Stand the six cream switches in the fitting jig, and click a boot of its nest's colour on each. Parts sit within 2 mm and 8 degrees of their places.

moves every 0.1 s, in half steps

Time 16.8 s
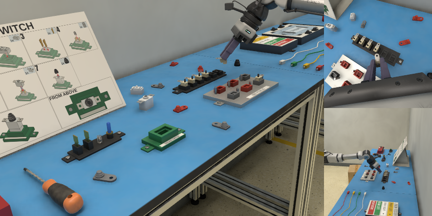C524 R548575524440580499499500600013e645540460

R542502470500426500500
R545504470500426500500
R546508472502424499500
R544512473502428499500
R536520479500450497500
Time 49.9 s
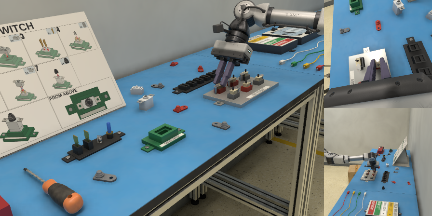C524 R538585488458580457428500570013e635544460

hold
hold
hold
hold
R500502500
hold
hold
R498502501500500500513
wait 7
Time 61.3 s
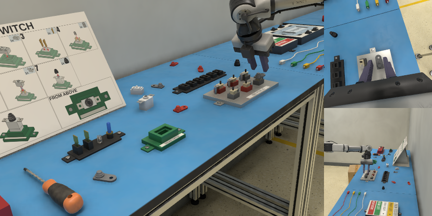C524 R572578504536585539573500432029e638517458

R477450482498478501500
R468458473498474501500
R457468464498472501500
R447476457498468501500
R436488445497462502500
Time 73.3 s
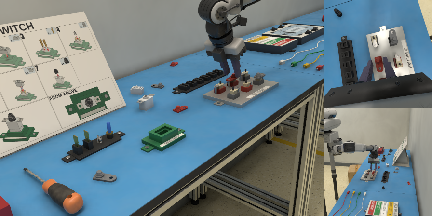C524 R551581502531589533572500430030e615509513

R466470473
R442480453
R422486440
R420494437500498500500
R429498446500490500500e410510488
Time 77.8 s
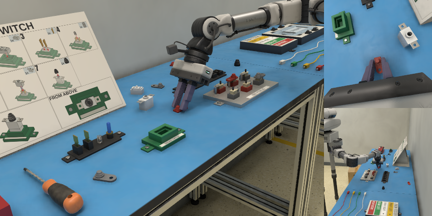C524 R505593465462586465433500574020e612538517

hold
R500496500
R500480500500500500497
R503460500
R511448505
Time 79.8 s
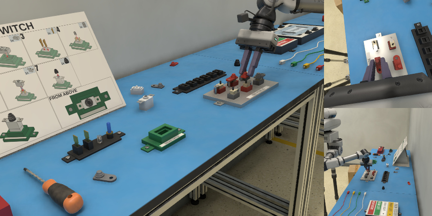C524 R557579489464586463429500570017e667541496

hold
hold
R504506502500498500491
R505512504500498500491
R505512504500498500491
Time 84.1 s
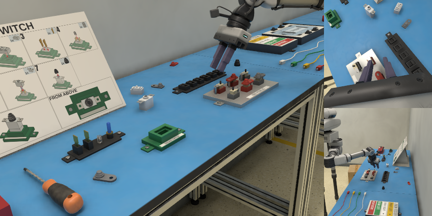C524 R533576499451585481465501594030e654533505

R373500553500578503500e407446542
R377502552501578504500e394444537
R383504550501574504500e385452532
R394508547502568503500e383468526
R410518540502554503500e397484518
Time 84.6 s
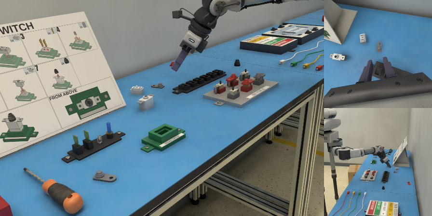C524 R503577512448584515528501596030e626521514

R432528532501538502500e417500511
R456534522501522502500e446514507
R475536513
R489524505
R496510501
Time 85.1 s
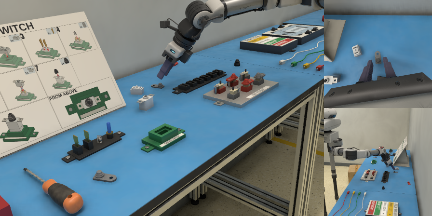C524 R494584515449583522541501591030e613524516

hold
hold
R495508504500506500500
R489518505500510500500
R484528505500512500500
R480534507500514500497
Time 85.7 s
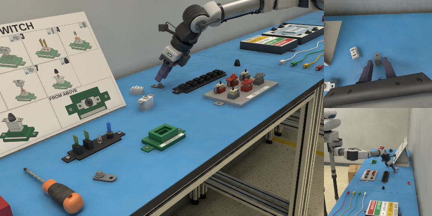C524 R492587516450583525546501589030e610526516

R482530506
R489524505
R495512504500500500496
R498504501500500500497
hold
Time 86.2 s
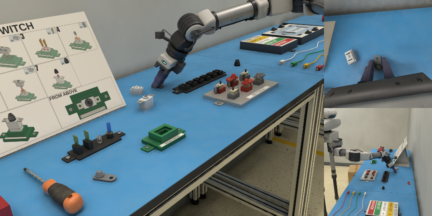C524 R490592517452583527550501587024e606529516

R500500500500500500497
hold
R500500500500500500497
hold
hold
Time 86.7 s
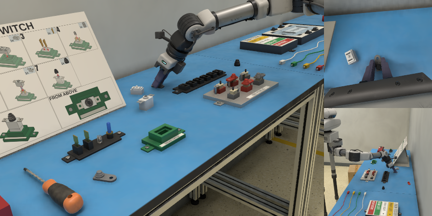C524 R490592517452583527550501587018e606529516

R500500500500500500497
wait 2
R502480499
R503460500500498500500
R510446500500492500500
R520446500500484500500
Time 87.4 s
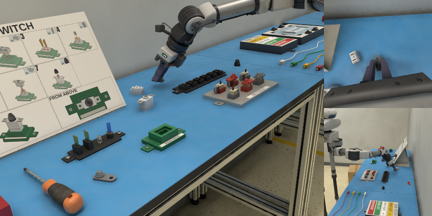C524 R491586517451583526548501588017e608525516

R533452498500476500500
R548460498500468500500
R563472494500462500500
R575480495498456501500
R593490495498446501500
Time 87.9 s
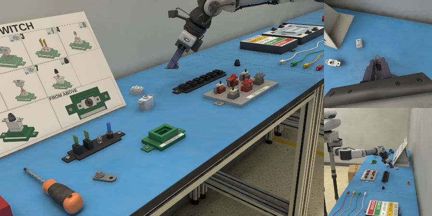C524 R504576516446583510520501598017e627523514

R610496495500436500500
R625500491500430500500
R632500491500426500500
R637500492500424500500
R637504492499424498500
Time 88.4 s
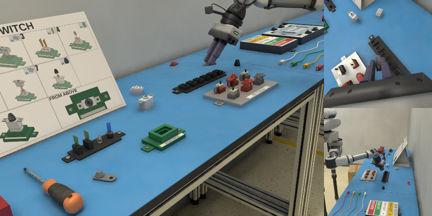C524 R537575514449583477459500591017e653536505

R629510493499436498500
R611514496499450498500
R578522498499470498500
R542528500
R517522500
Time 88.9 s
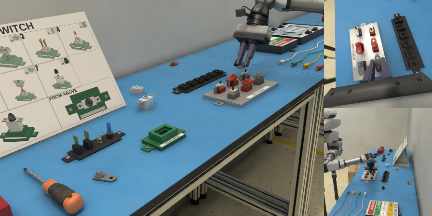C524 R561580513461583460428500570017e664544498

hold
hold
hold
R502502499500498500490
R502504499
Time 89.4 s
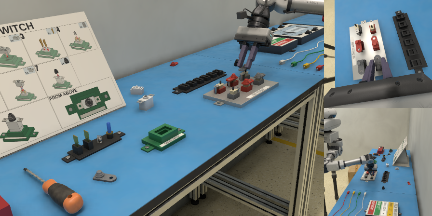C524 R562581513462583460428500569019e664544498

R502506499
R500506500
R500506500
R500508500
hold
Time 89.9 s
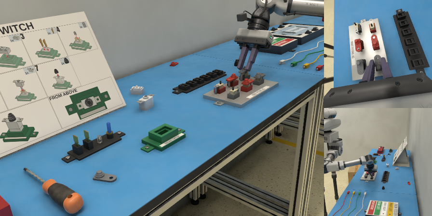C524 R562583513462583459428500569019e665545497

hold
hold
R500504500
R500510500
R500512500
R500510500
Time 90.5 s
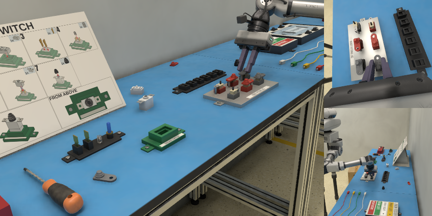C524 R562584513462583459428500569019e665546497

R500514500
R499520498
R499526498
R499530498
hold
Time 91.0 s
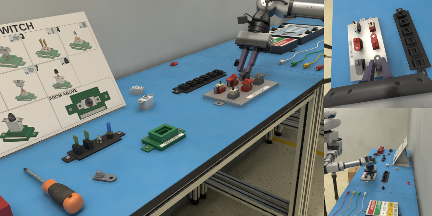C524 R562584513460582459428499569019e665547497

hold
R499518498
R500508500
R500504500
R500500500500500497510
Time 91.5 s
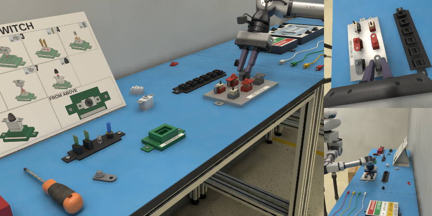C524 R562584513461583459428500569019e665546497

hold
hold
hold
hold
hold
R500482500
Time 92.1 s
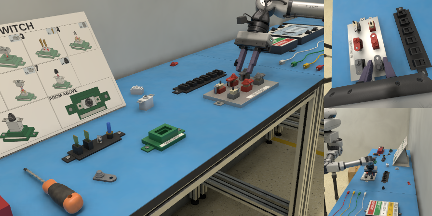C524 R562584513462583459428501569029e665546497

R497466502500502500500
R483464515500508500500
R468472531500518500500
R451480545500540500500
R443486554500560500500
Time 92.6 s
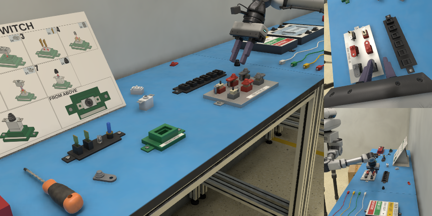C524 R556577519456583465439501579029e662541500

R442492557501572502500
R445498554500576503500
R448500555500576503500
R449500556501574502500
R451500555501574502500e472450516
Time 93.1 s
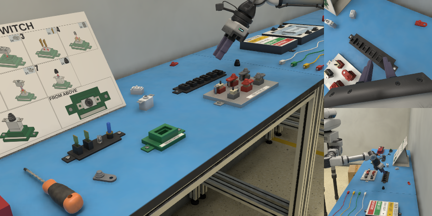C524 R541576534444583500500501600029e659532502

R453500554501576502500e458448520
R455502554501576502500e448446523
R455502554501574502500
R455500554501574502500
R457500553503576500500
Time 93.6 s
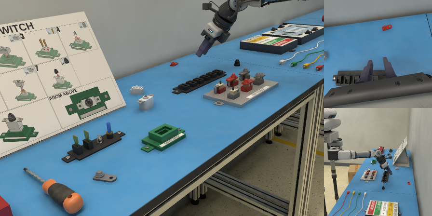C524 R529576548455582535562501578029e644520508

R459502552503576500500
R459500552503576500500
R461500553503576500500
R462500550502576499500
R464500549502574499500
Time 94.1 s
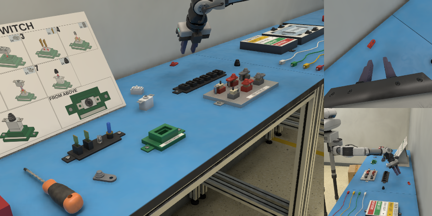C524 R519576561487581557598501521029e615517514

R461502548502574499500
R461506548503576498500
R461510545503572498500
R463518541503558500500
R468526538503542500500
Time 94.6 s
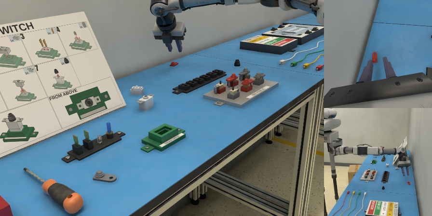C524 R508578573523581554592501460029e580523511

R481534528502526499500
R491536519
R500524510
R501508504
R501502502
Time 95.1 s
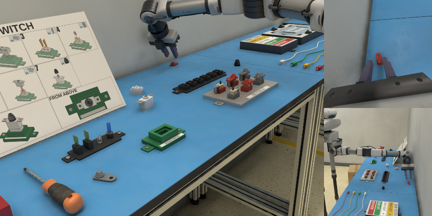C524 R506584577530580552586500450029e569529507

hold
R500502500500502500500
hold
R501504502
R504512505
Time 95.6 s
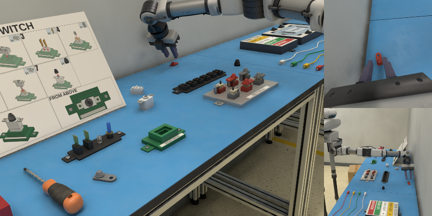C524 R506584577530580551586500449029e569529507

R507524510
R509534513
R509534513500500500497
R508528511500500500496
R506518508
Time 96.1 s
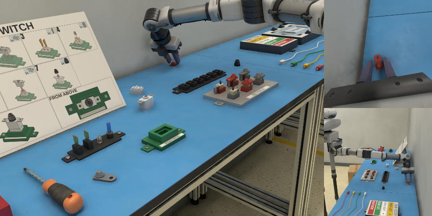C524 R508592580530580551586500449029e569533507

hold
hold
R498500501500500500497
hold
R499500498500500500497
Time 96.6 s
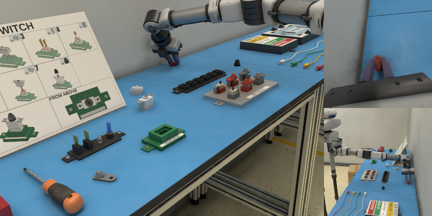C524 R508593581530580551586500449023e569534507

hold
R500500500500500500497
hold
hold
R500500500500500500497
hold
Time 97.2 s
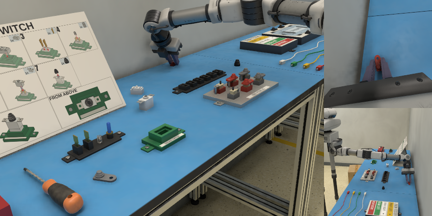C524 R508593581530580551586500449017e569534507

R500490500
R502470499500498500500
R503452493500492500500
R505444486500484500500
R507448475498472501500
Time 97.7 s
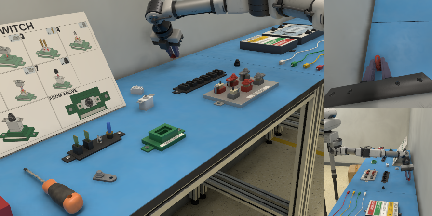C524 R509583579526580554590500456017e574528509

R509456464498460501500
R512468452499446498500
R514478441499436498500
R518486433498428501500
R519494427498426501500
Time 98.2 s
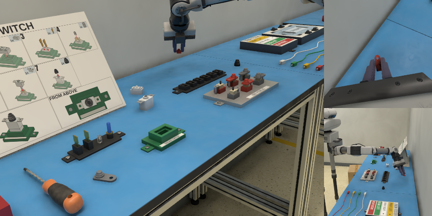C524 R513576564494580560600500509017e601518514

R517500424497426500500
R515502422497424500500
R517500424498424501500
R518500423498424501500
R519500420498424501500
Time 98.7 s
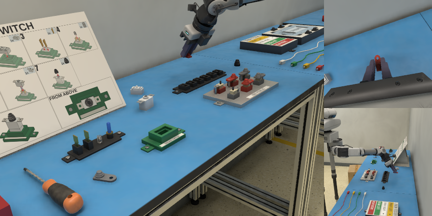C524 R517576544459581543572500569017e628517513

R520500419498424501500
R520500419498426501500
R520500419498426501500
R523500419498424501500
R525500418498424501500
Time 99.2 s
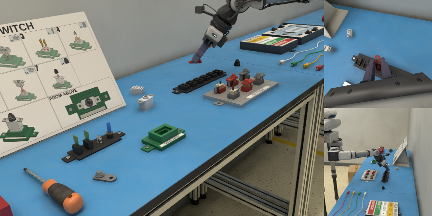C524 R523576523441581508513500599017e646522508

R526500417498424501500
R527500418498424501500
R529500420498424501500
R530500419500424500500
R534504414500430500500
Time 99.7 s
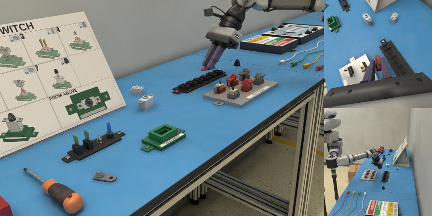C524 R531576501449581470448500586017e650535507

R536510410498440501500
R531518423497458500500
R519524452497478500500
R508520477
R504510492
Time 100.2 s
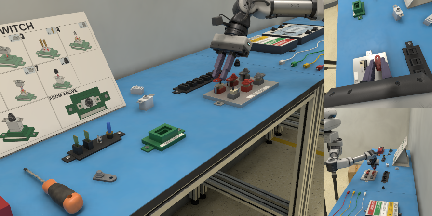C524 R537580487459580457428500570017e651541507

hold
hold
R498500501500500500508
hold
R498500501500500500490
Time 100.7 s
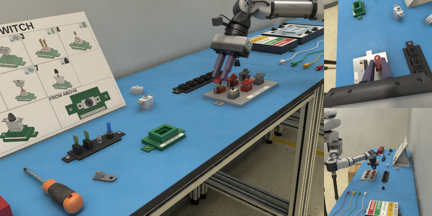C524 R537580488459580457428500570019e651541507

R498502501
R497502502
R497504502
R498506501
R500506500
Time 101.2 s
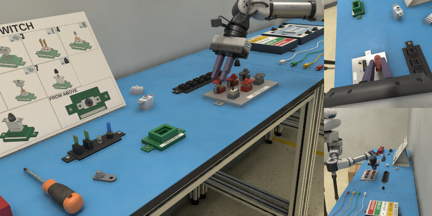C524 R536581488459580457428500570019e650542507

R500504500
R500506500
R500506500
R500504500
hold
hold
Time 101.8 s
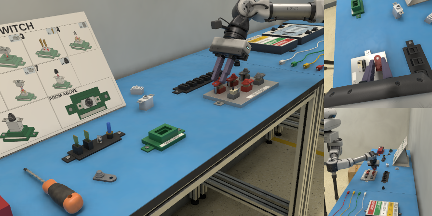C524 R536583488459580457428500570019e650542507

R500504500
R500510500
R500512500
R500512500
R500512500
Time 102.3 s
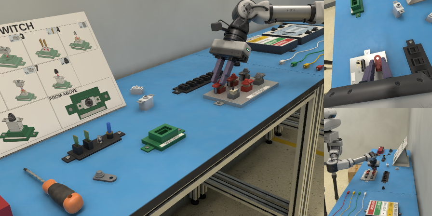C524 R536584488458580457428500570019e650543507

R500518500
R499524498
R499528498
hold
hold
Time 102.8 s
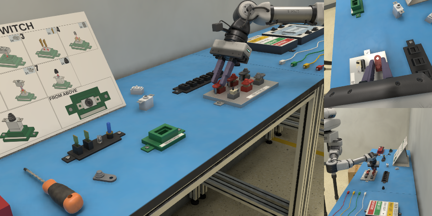C524 R536584488457579456428500570019e651544506

R499516498
R500508500
R500504500
R500500500500500497510
hold
